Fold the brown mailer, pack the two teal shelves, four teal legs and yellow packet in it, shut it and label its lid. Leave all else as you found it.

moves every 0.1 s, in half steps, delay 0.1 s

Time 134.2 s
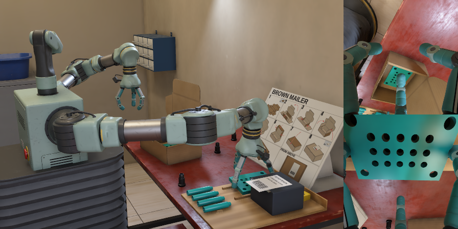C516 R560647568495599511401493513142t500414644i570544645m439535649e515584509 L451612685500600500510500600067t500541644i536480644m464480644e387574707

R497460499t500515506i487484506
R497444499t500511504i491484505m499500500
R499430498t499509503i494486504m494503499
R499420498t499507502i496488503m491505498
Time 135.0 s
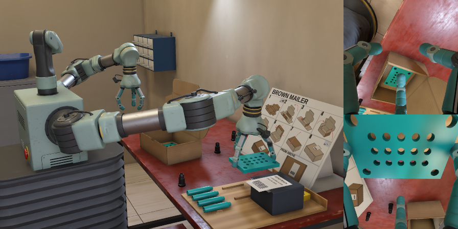C516 R560625568495599511401494513142t500415645i573544645m439535650e514572511 L451612685500600500510500600067t500541644i536480644m464480644e387574707

R497480499t499513504i484484506m507496501
Rt499513504i485484506m505497501
Rt499512504i487484506m503498501
Rt499512504m500500501
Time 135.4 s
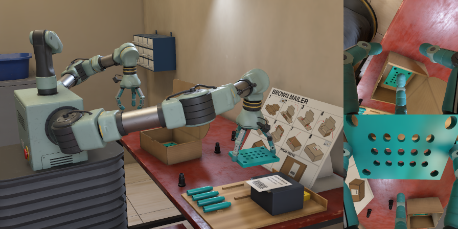C516 R560623568495599511401493513139t500415645i571544645m445532651e513571511 L451612686500600500510500600067t500541644i536480644m464480644e387574707

Rt499511504i489484505m498501500
R490492506499496498500t499511504i490485505
R473480521499490498500t499513505i489484506m500500499
R449478535500474496500t499514505i487483506m502499500
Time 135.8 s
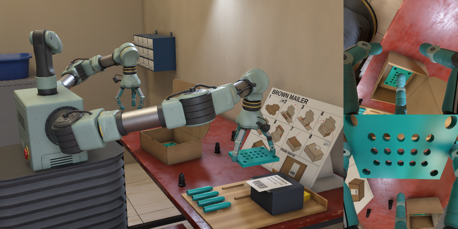C516 R559622569495599510401494511140t500415645i572544645m444533651e513570511 L451612685500600500510500600067t500541644i536480644m464480644e387574707

R421484539499452494500t499514505
R404496538499434491500t499513504i487483506
R393502535499424491500t499512504i488484505m499500500
R391506536499422494500t499512504i489484505m498501500
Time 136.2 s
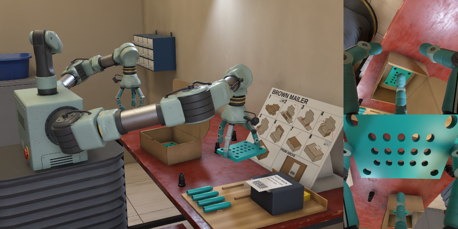C516 R545621576497600508402499478139t500415646i572544645m445532652e513568509 L451612686500600500510500600067t500541644i536480644m464480644e387574707

R390506534497420495500t499511504
R391506536497420495500t499512504
R391504536499422494500t499513504i487482506m502499500
R391504536497422495500t499514504i485481506m504498500
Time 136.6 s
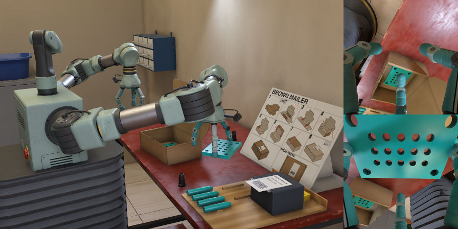C516 R528622582497600505419501441141t500415645i573544645m443533652e512567509 L451612686500600500510500600067t500541644i536480644m464480644e387574707

R392504533498422497500t499515504
R395504539496424498500t499514504i486482506
R398504548498428497500t498513504i488483505m499501500
R405504567498436497500t498511504i490485505m496502500
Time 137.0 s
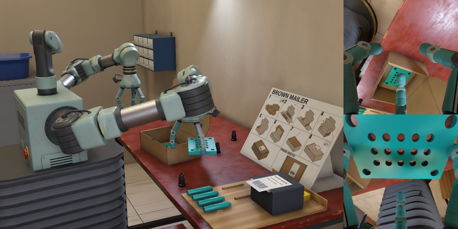C516 R508624589498600502459501409138t500415645i572543645m447531652e512564517 L451612685500600500510500600067t500541644i536480644m464480644e388574707

R414502590499448498500t498510504i491487505m494503499
R425502614498460501500t498509504i492488505m494503499
R434500632498468501500t498511504i490487505m497502500
R439500640500472500500t498511504i488485506m501500501
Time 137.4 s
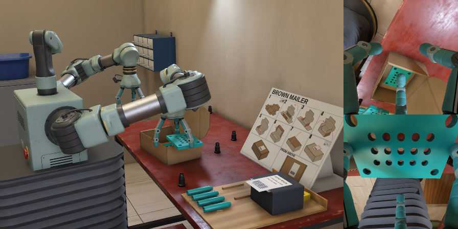C516 R495624607498600500485500401142t500415645i573543645m441534651e511563538 L451612686500600500510500600067t500541644i536480644m464480644e388574707

R440500642499474498500t498514504i486484506m504498501
R449504639500478500500t498514504i484482506m506496501
R463510631502484499500t498514504
R481518613502490499500t498514504m503498500
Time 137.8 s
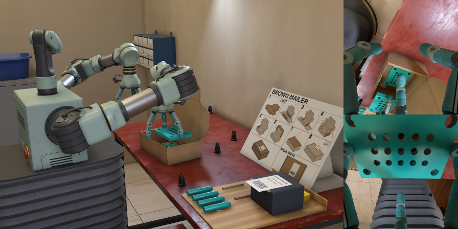C516 R487625629498600499498499400139t500415645i572543645m445532652e505562558 L451612686500600500510500600067t500541644i536480644m464480644e388574707

R496530593t498514505i486483506
R503546563t498514505i488483506m499501500
R504562535t498513504i489484505m497502499
R502572511t498512504i490485505m496502499
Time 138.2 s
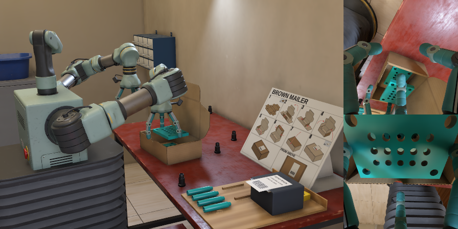C516 R485633645499600499502499400139t500415645i572543645m446531652e496568575 L451612686500600500510500600067t500541644i536480644m464480644e388574707

R502574499t498511504i490486505m496502499
R500564496t498510504i491486505m497502500
R500548496t498510503i492488504m497502499
R498532497t498510503
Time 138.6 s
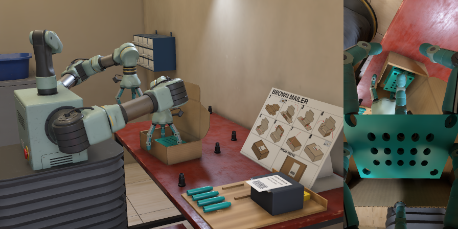C516 R486645645499600499501499400142t500415645i573543645m442534651e497576576 L451612686500600500510500600067t500541644i536480644m464480644e388574707

R499520498t498512504i489486505m502499500e502528503
R499510498t498512505e500522504
Rt498511504m501500500e499512503
Rt498511504i490486505
